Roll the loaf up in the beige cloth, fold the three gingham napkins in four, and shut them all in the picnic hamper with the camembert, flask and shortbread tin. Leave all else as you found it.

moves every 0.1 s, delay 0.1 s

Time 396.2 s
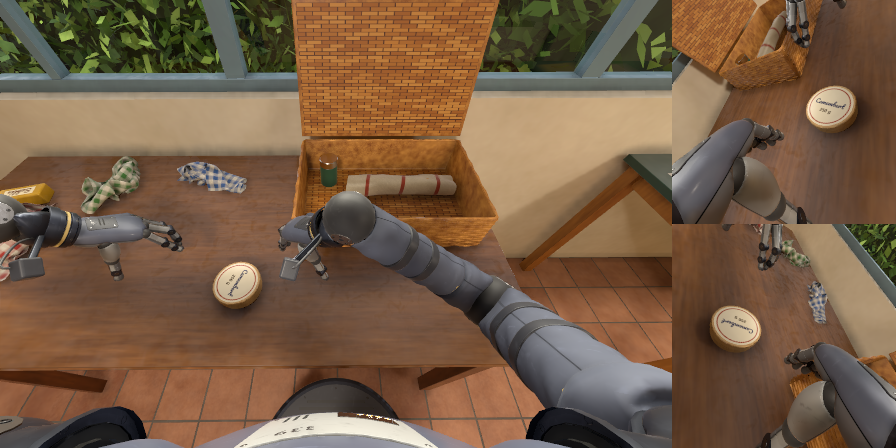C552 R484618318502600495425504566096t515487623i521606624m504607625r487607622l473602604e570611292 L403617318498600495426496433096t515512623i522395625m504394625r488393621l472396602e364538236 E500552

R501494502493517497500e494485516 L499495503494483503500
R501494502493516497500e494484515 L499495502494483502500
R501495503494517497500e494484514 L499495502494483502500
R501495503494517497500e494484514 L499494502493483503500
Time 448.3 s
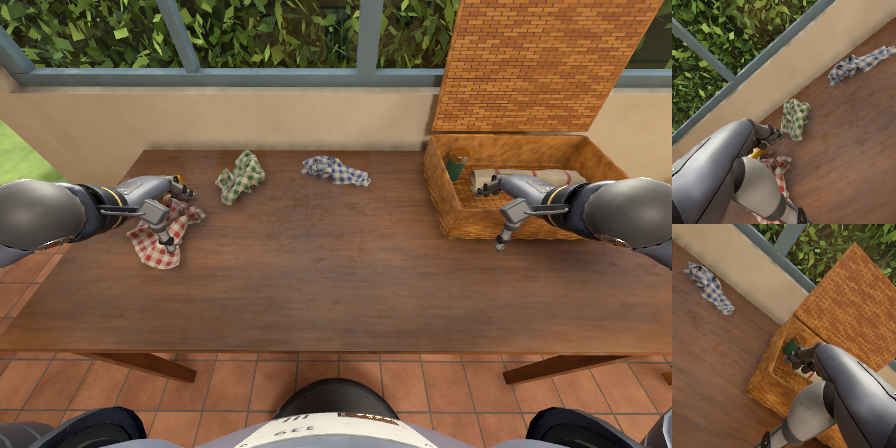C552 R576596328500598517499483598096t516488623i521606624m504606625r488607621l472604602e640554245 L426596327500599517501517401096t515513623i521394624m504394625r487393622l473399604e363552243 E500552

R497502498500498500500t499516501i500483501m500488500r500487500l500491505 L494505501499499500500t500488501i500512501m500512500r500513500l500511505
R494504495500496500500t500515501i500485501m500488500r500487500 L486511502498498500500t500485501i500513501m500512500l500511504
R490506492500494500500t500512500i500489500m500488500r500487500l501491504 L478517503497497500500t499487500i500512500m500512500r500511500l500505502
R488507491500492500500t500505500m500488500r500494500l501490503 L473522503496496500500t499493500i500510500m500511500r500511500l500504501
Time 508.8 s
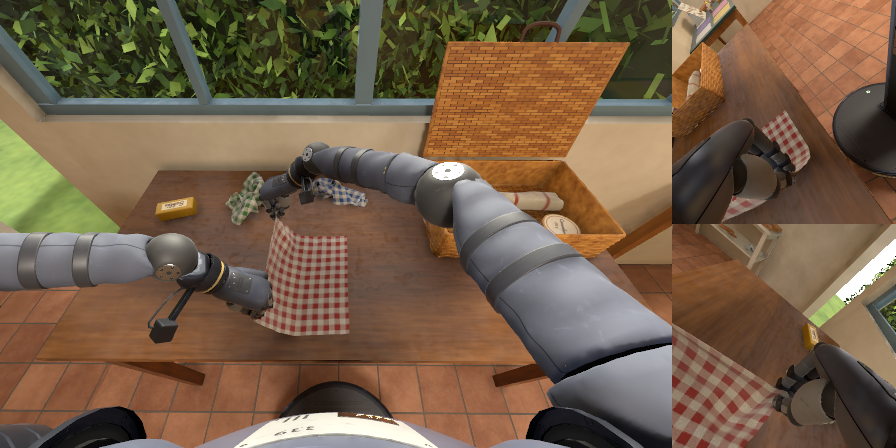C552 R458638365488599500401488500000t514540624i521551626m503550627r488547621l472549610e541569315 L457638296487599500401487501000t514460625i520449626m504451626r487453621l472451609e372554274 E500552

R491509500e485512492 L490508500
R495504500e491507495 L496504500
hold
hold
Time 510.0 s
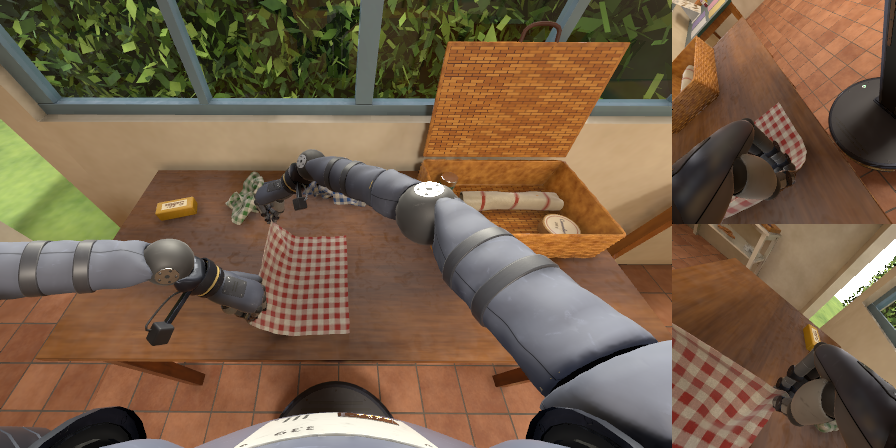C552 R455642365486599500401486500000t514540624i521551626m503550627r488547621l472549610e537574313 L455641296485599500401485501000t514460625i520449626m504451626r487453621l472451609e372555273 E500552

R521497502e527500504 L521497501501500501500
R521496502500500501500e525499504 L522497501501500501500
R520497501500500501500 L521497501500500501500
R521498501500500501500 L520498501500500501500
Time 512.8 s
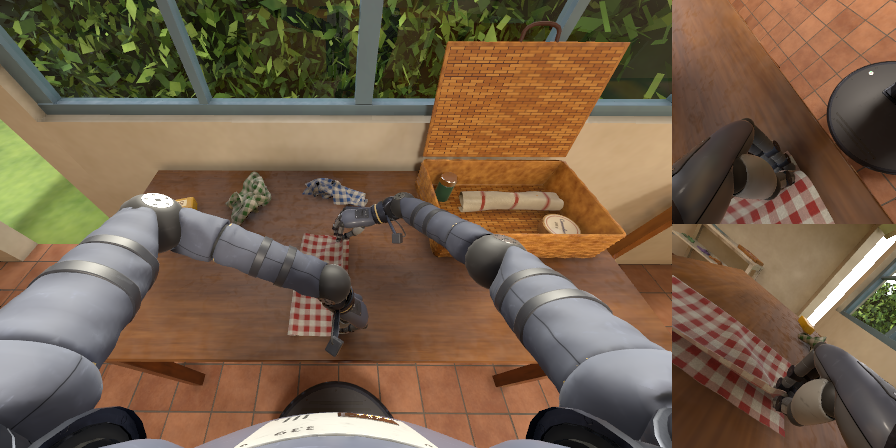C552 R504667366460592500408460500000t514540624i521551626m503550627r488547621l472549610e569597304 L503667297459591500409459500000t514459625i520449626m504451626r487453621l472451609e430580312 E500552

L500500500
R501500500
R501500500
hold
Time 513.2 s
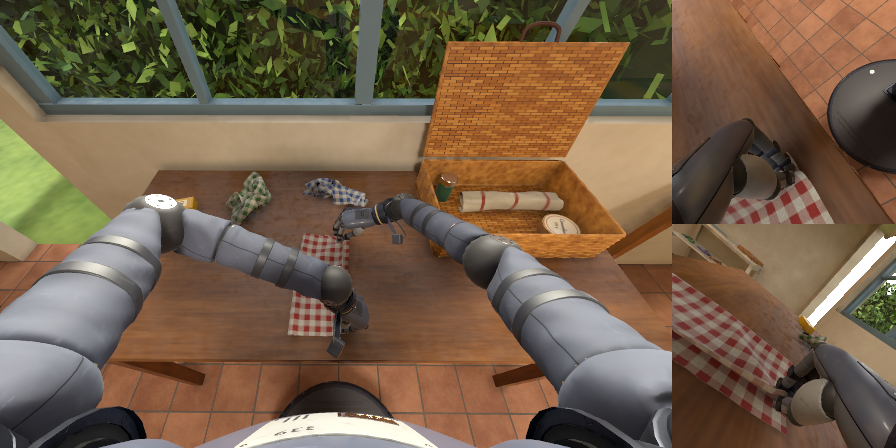C552 R505668366459591500409459500000t514540624i521551626m503550627r488547621l472549610e569597304 L504668297459591501409459500000t514459625i520449626m504451626r487453621l472451609e430581312 E500552

hold
Rt503515494i499490496m502494496r499502500l500502500 Lt503484494i501509497m500505497r500498500l500498500
R501499500t502503498i500501499m501505498r499511501l498509501 L501499500t502497498i501498500m500495499r500492501l499492501
Rt501490500i500513501m501515499r499516501l498517501 Lt501511499i501486500m500484499r499480502l499482501
R501499500t501484500i499513499m500518499r500517500l500517500 L501499500t501516500m501481500r500484500l500481500
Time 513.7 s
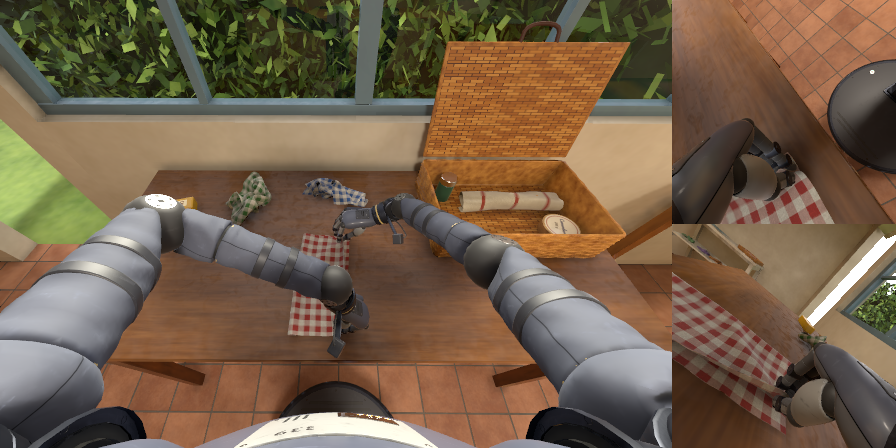C552 R505668366460591500409460500000t514540624i522552626m504552626r487550622l472552610e569597304 L504668297459591501409459500000t514459624i521449626m503450626r487450622l472448610e430581312 E500552

R501498500t500484501i499516500r501510499 L501499500t501517501i500483499m501485500r501491499l501486499
Rt500492500i500509499r501508499l501506499 L501498500t500509500i500490499m500493500r501494499
Ri500505500l501504499 L501498500t500503500i500495500r500495500l501497499
R501499499 Li500499500
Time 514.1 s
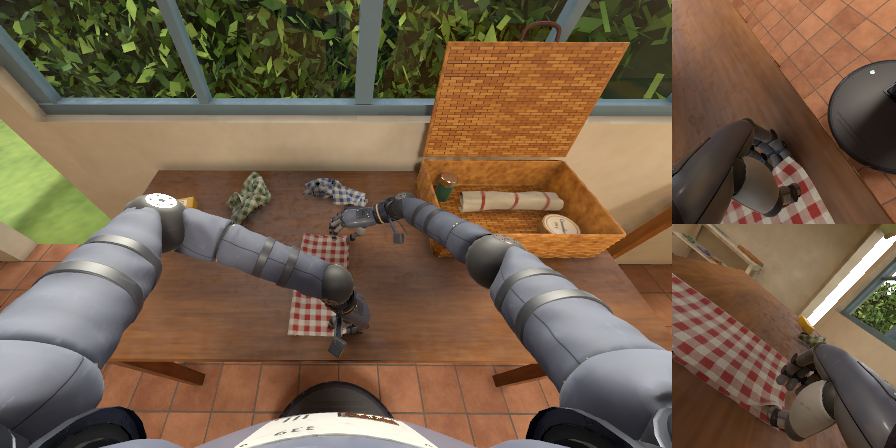C552 R505667366460591500409460500029t515525624i521568625m504569625r488567621l472569610e570597304 L504667298459591501409459500030t515476624i521431625m504431625r488434622l472429609e431580312 E500552

hold
Rl500501500 Lt500499500
hold
hold
R500499500t500491500i500509500m500509500r500509500l500509500 L501499499
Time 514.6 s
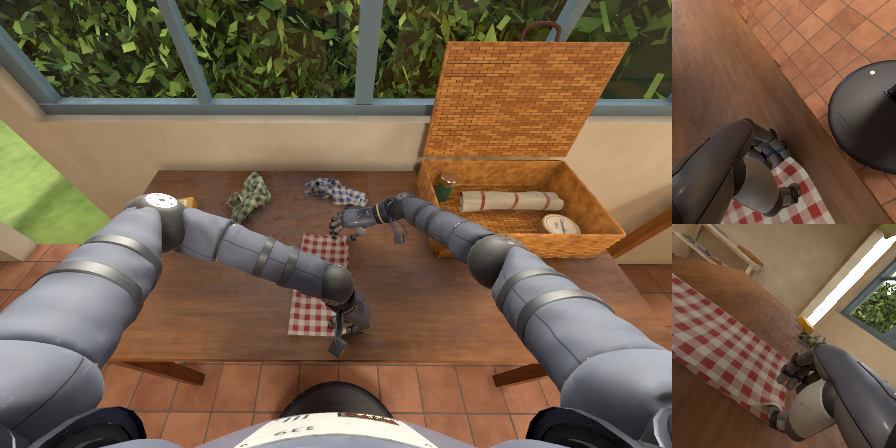C552 R506667366460591500409460500031t515524624i521570625m504569625r488570621l472572609e571597304 L505667298459591501409459500030t515476624i521430625m504430625r487430622l472428609e431580312 E500552

R501497500t500483500i500517500m500517500r500514501l500517500 L502497499
R503493500t500477500i500523500m501518500r500521501l500522497 L503493500500500499500e502495502
R505490500500500499500i500516500m501516500r500517500 L505489500e502492503
R506488500500500498500 L507486500500500498500e502492503
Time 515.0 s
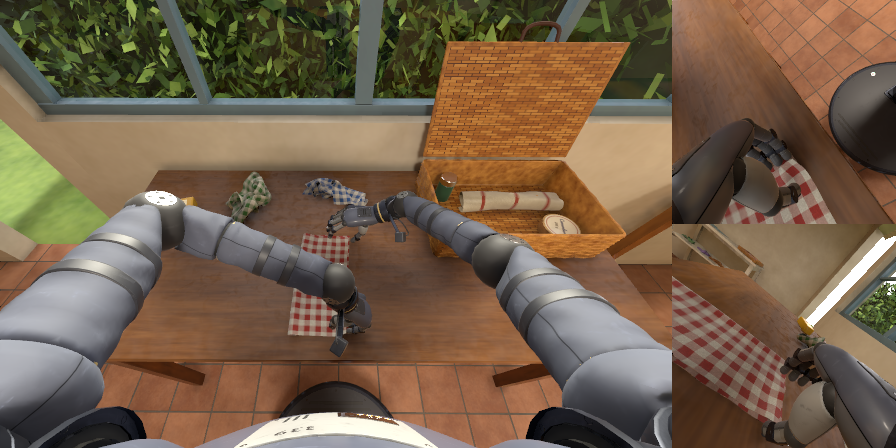C552 R506665366460591500409460500062t515508624i521587626m504585626r488584622l472589609e572596304 L505666297459591501409459500030t515476624i521430625m504430625r487430622l472428609e431579312 E500552

R506486500m500505500 L507484499
R507485499500502498500 L502481500500499497500
R506484499500503498500 L497477500500498496500
R505481497499506497500 L489473500500496495500
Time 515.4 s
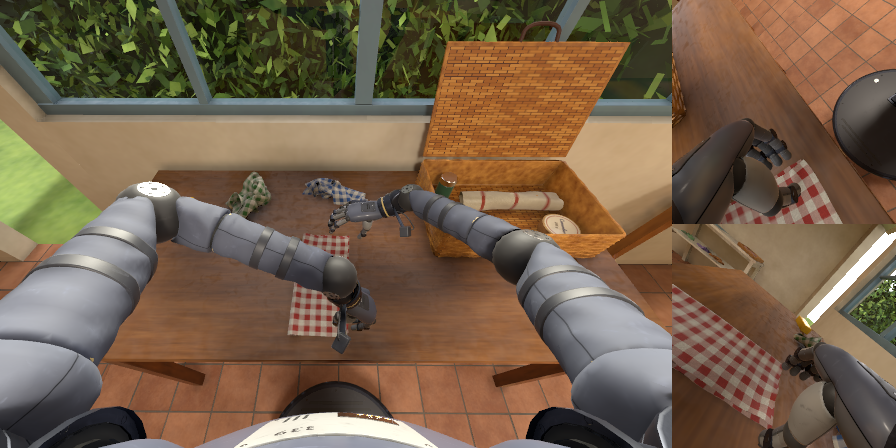C552 R509659366463593501407463502080t515499624i521594626m504594626r488595622l472596606e580593304 L507657297463593501407463499030t515475624i521430625m504430625r487430622l472428609e430576314 E500552

R504478496499510496500 L482469500500495494500
R505477495499513495500 L479466501500494493500
R504476494499513496500 L479466500501494493500
R504476494499513496500 L479467500501493493500e461481487
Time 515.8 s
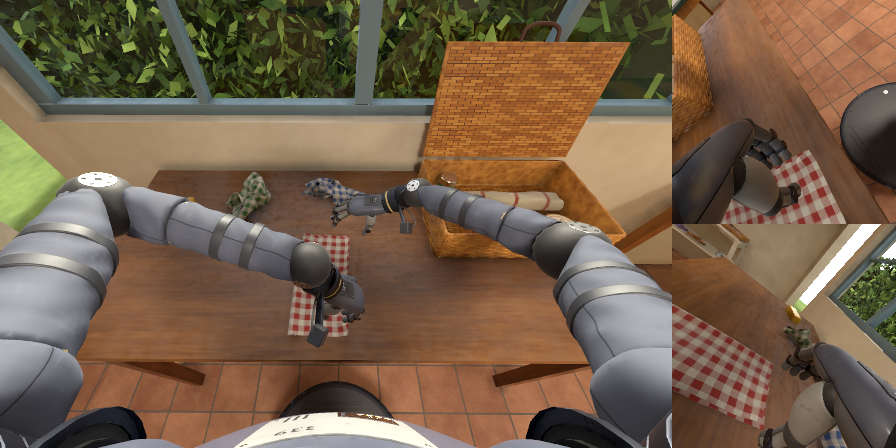C552 R512650365469595505406469517080t515499624i521594626m504594626r488595622l472596606e593586303 L500644298472596499404472492030t515475624i521430625m504430625r487430622l472428609e417569311 E500552

R504477494499513496500 L478469501500493493500
R502482493499513496500 L474474502500493494500
R500488491498513496500 L469482503501493495500
R499492489498513497500 L465489506502493496500
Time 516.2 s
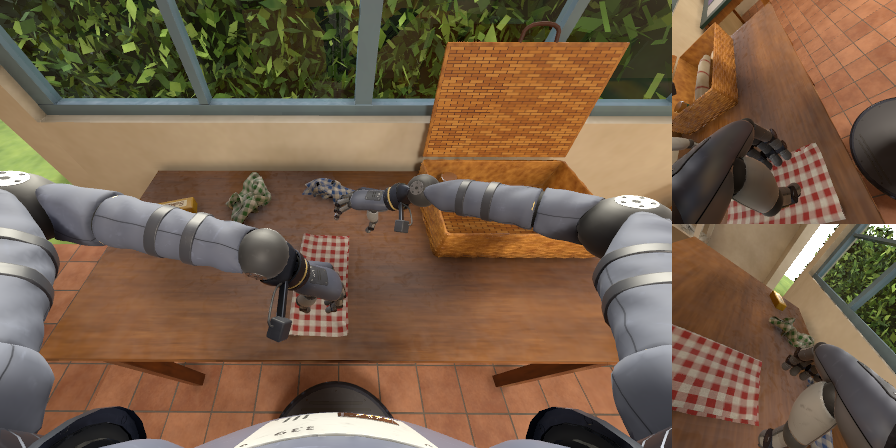C552 R513642362476597509410475535080t515499624i521594626m504594626r488595622l472596606e601572303 L490632298482598497403482481030t515475624i521430625m504430625r487430622l472428609e400562304 E500552

R497495488497512498500 L463494507501492497500
R497497487497510498500 L464496506501492497500
R499498489497509498500e464441516 L467497506501493497500
R502497492497510498500e470458509 L468497506501494498500
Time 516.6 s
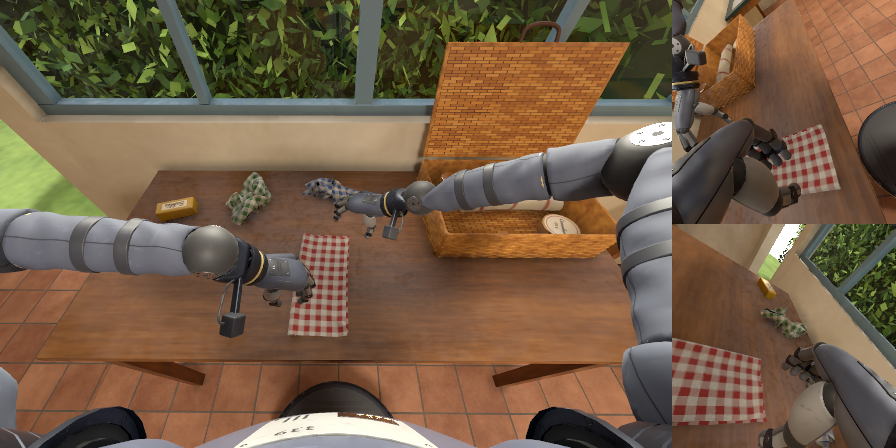C552 R512640357481598509416479550080t515499624i521594626m504594626r488595622l472596606e596549309 L475629301488599498405488470030t515475624i521430625m504430625r487430622l472428609e382560289 E500552

R503499492498511497500e481475504 L468497506501493498500
R502498491498511497500e488485502 L468497506502493498500
R501499489497511497500e492489501 L466497506502493497500
R500498488497511497500e491490501 L463496507502492497500
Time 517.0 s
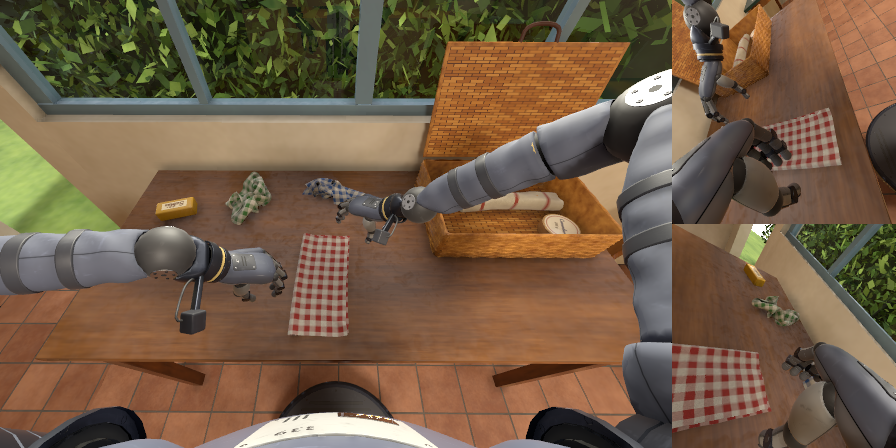C552 R513639353485599509425483564080t515499624i521594626m504594626r488595622l472596606e587536312 L461628303492600499409492460030t515475624i521430625m504430625r487430622l472428609e371557272 E500552

R499498487497512497500e493489500 L460496507502491497500
R499498487497512497500e490492501 L460496507501491497500
R499497488497512497500e490491501 L461496507501492497500
R500497489497512497500e491492501 L462496507502492497500
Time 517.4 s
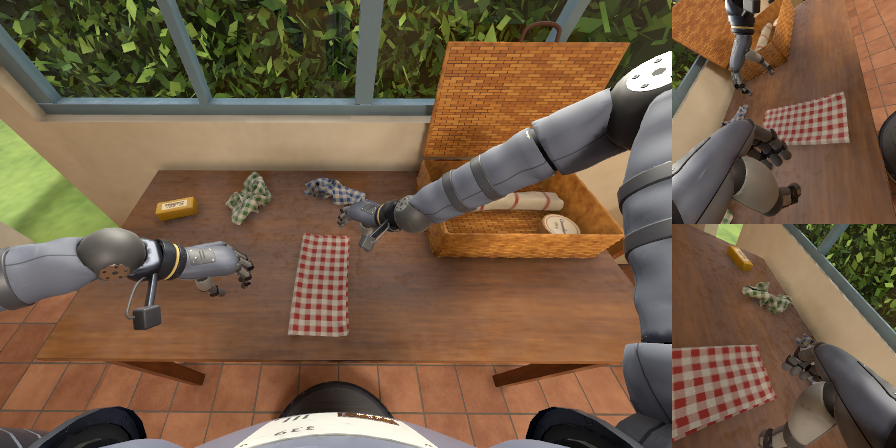C552 R513638348491599507436489576080t515499624i521594626m504594626r488595622l472596606e584532312 L445626307497600501414498449030t515475624i521430625m504430625r487430622l472428609e364554252 E500552

R499498489497512498500e492495501 L462497507502492497500
R499498488498512498500e495498501 L461497507501492497500
R499497488498512497500e497500501 L461496508501492497500
R499497489497511497500e498502501 L462496508502491497500
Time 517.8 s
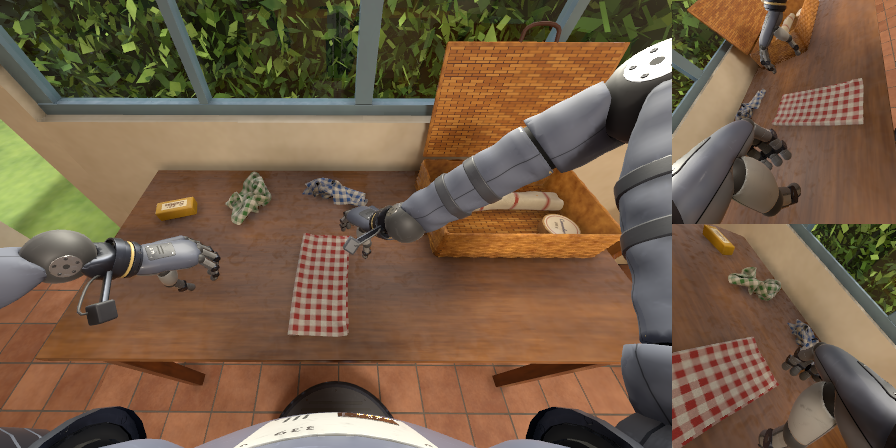C552 R513637343496600504451494587080t515499624i521594626m504594626r488595622l472596606e581530312 L428624310502600503421503439030t515475624i521430625m504430625r487430622l472428609e363553235 E500552

R500498489497511497500e501505501 L465496507502492497500
R500499490498510498500e501508502 L469497505501493498500
R500499494499506499500e503507501 L480498503501496499500
R500499498499503499500e505506500 L490499502501498499500
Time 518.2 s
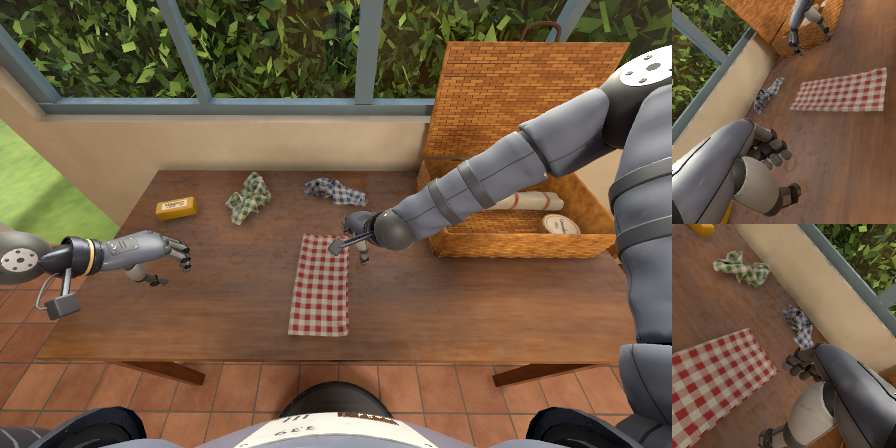C552 R513636338499600501465499594080t515499624i521594626m504594626r488595622l472596606e581532313 L414623312505600506429508430030t515475624i521430625m504430625r487430622l472428609e363553226 E500552

R500500499e503504500 L497500501500499500500
Re501501500
L500500500
hold
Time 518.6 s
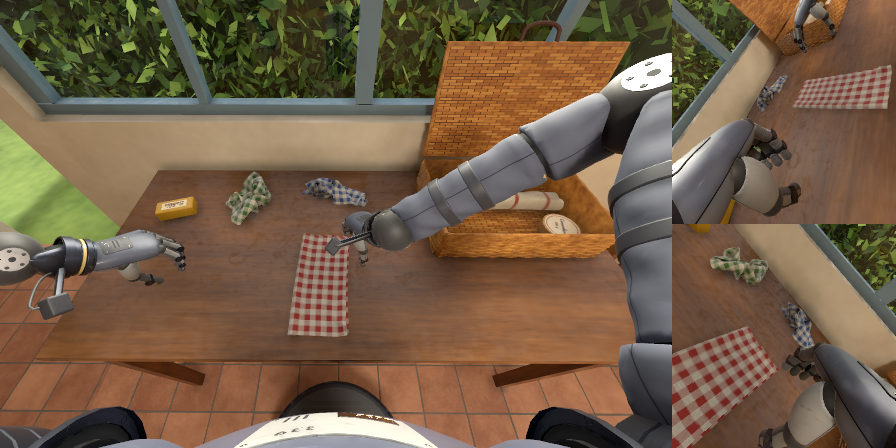C552 R513635338500600500466500594080t515499624i521594626m504594626r488595622l472596606e582533313 L413623313505600507429508430030t515475624i521430625m504430625r487430622l472428609e363553224 E500552

R500500500
R499502500
R496505499500502500500e499512503
R489511498500505500500e497525506
R484517497500508500500e492535508
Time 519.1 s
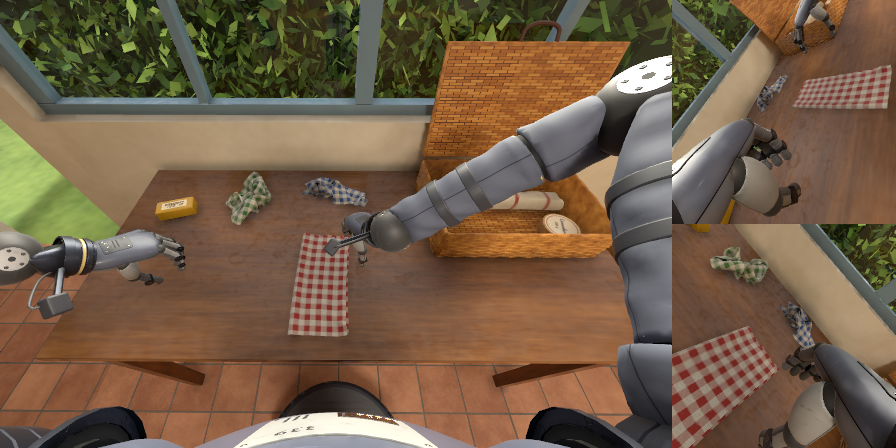C552 R512637338500600500467500594080t515499624i521594626m504594626r488595622l472596606e582535314 L413623313505600507429509430030t515475624i521430625m504430625r487430622l472428609e364553224 E500552

R481522496500509500500e489543507 Le501503499
R479523496500510500500e486545505
R478524496500511500500e481541504
R478523496501511501500e477538502
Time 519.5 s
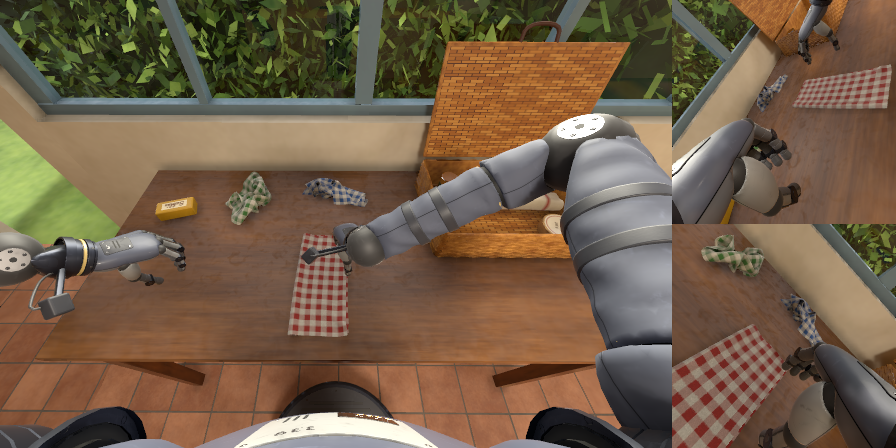C552 R504645336501600500480501598080t515499624i521594626m504594626r488595622l472596606e577552316 L413623313505600506429508430030t515475624i521430625m504430625r487430622l472428609e364554224 E500552

R478523495501510501500e481543498
R479524496500510500500e483547494
R481522497500509500500e480537494
R484520497501508500500e478526495
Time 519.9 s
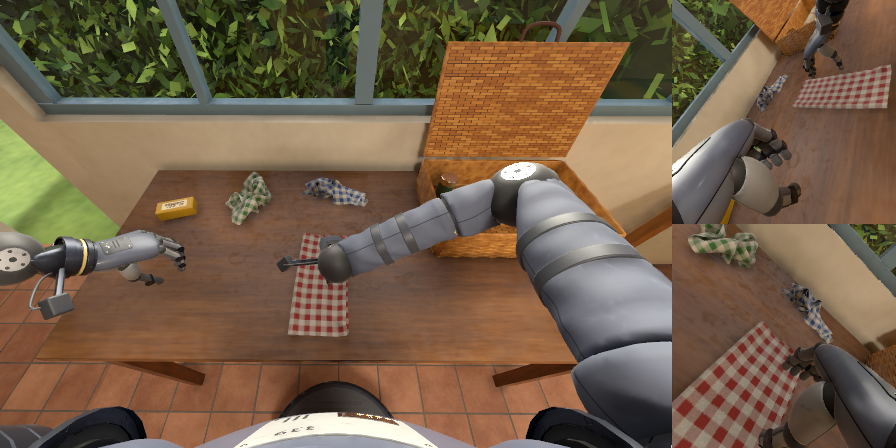C552 R495655334500600500496500600080t515499624i521594626m504594626r488595622l472596606e569571316 L413623313505600506429508430030t515475624i521430625m504430625r487430622l472428609e364554224 E500552

R490516497501505500500e484515497
R495514498e492510497
R499512500e498511496
R501511500e501513495
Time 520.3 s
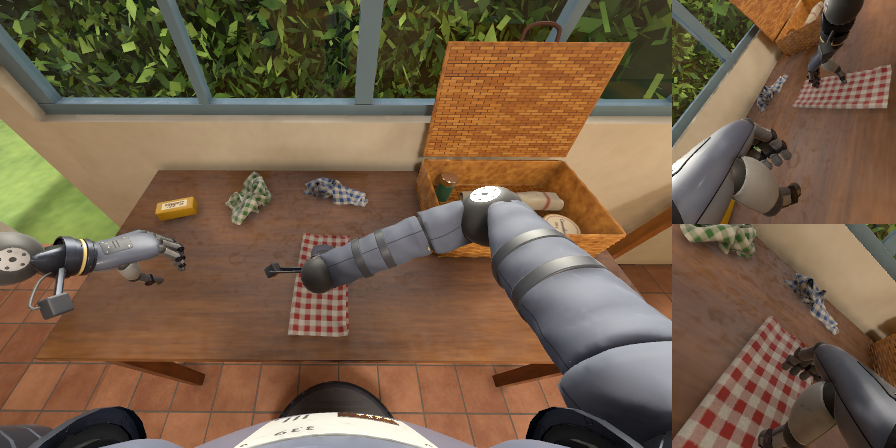C552 R490663333500600500503500600080t515499624i521594626m504594626r488595622l472596606e562579314 L413623313505600507429509430030t515475624i521430625m504430625r487430622l472428609e364554224 E500552

R501511500e502513495
R500510500e501513495
R500509500
R500509500
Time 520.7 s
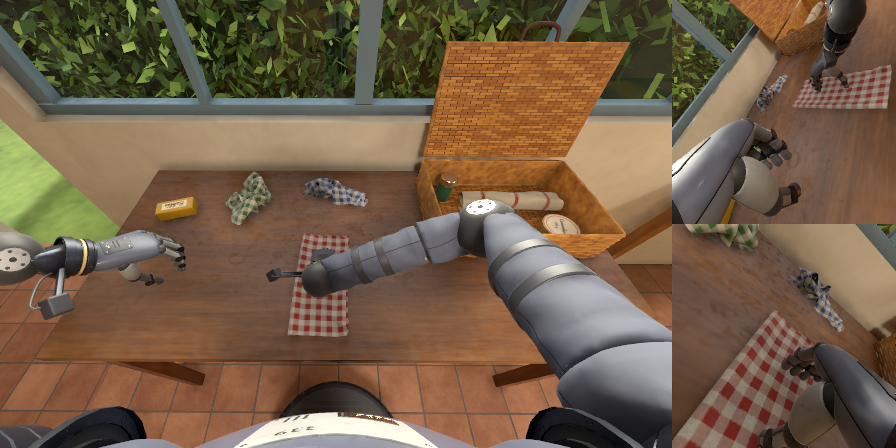C552 R490668333500600500503500600080t515499624i521594626m504594626r488595622l472596606e562584312 L413623313505600506429508430030t515475624i521430625m504430625r487430622l472428609e363554224 E500552

R500506500
R500503500
hold
hold
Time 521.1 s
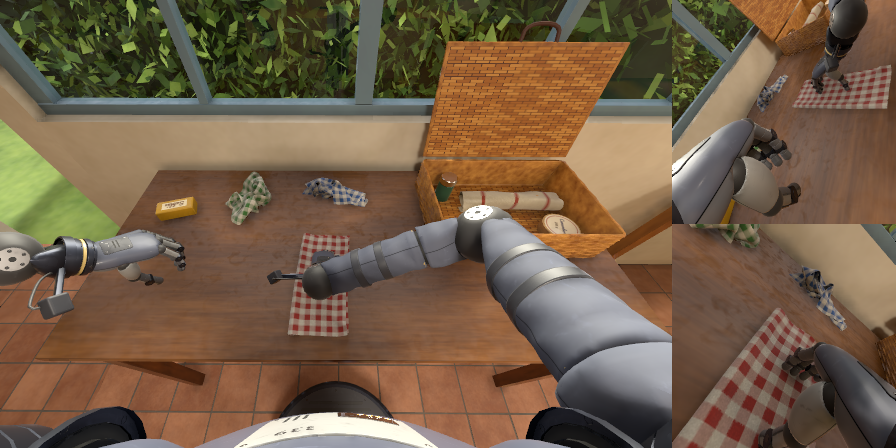C552 R490670334500600501503499600080t515499624i521594626m504594625r488595622l472596606e562586311 L413623313505600507429508430030t515475624i521430625m504430625r487430622l472428609e364554224 E500552

Rt500507500i500496500m500495500r500495500l500488503
Rl500487503
Rt500507500i500496500m500495500r500495500
Rt500507500i500496500m500495500r500495500l500494500
Ri500496500m500495501r500495500l500495500
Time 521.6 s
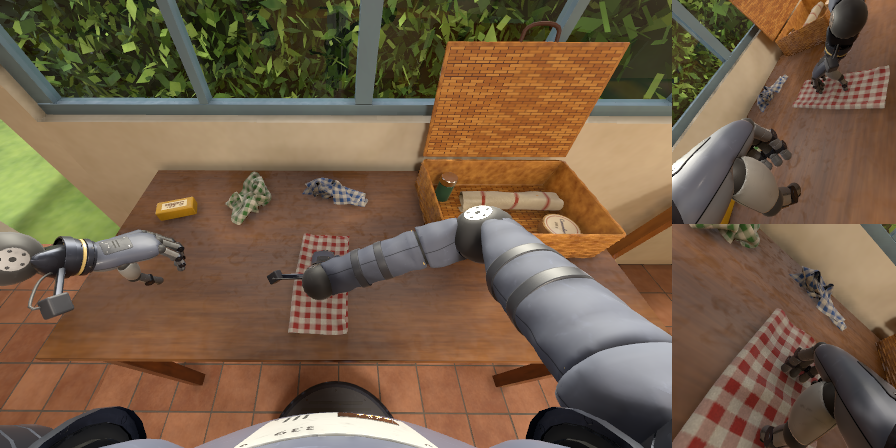C552 R490670334500600501503499600071t515504624i521590626m504591625r488590622l472584609e562586311 L413623313505600507429508430030t515475624i521430625m504430625r487430622l472428609e364554224 E500552

Rt500506501i500496500m500495501r500495500l500495500
Rt500506500i500496500m500495500r500495500l500495500
Rt500505500i500496500m500495500r500495500l500495500
R501502499i500496500m500495500r500495500l500495500
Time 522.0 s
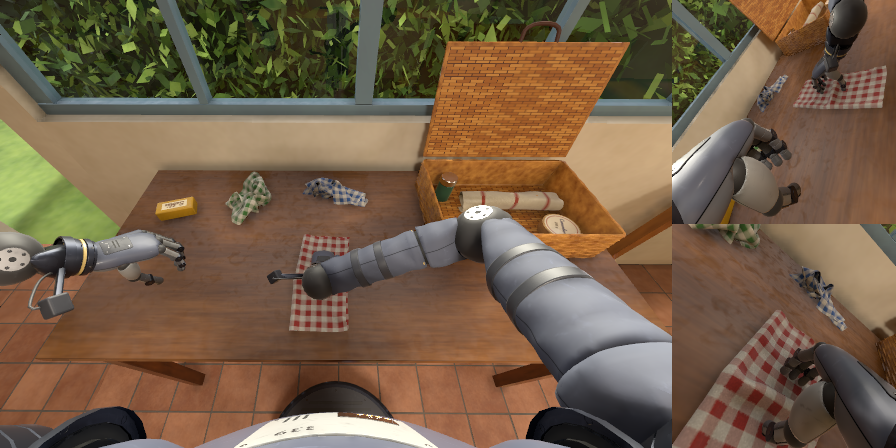C552 R490670334500600501503499600061t515510624i521585626m504586625r488583622l472577609e562586311 L413623313505600507429508430030t515475624i521430625m504430625r487430622l472428609e364554224 E500552

Rt500505500i500496500m500495500r500495500l500495500
Ri500495500m500495500r500495500l501495500
Rt500505500i500495500m500495500r500495500l501495500
Rt500505500i500495500m500495500r500495500l500495500
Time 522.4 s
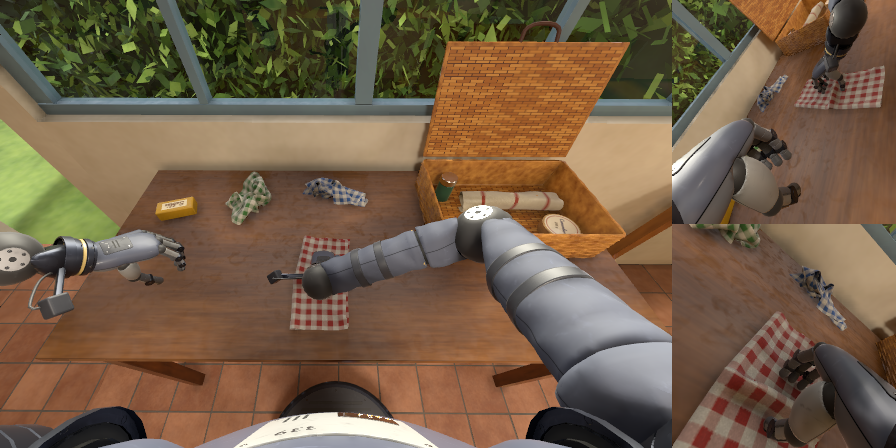C552 R490670334500600500503500600052t515514624i521580626m504581625r488577622l472571609e562586311 L413623313505600507429508430030t515475624i521430625m504430625r487430622l472428609e364554224 E500552

Rt500505500i500495500m500495500r500495500l500495500
Rt500505500i500495500m500495500r500495500l500495500
Rt500505500i500494500m500495500r500495500l500495500
Rt500505500i500494500m500495500r500495500l500495500
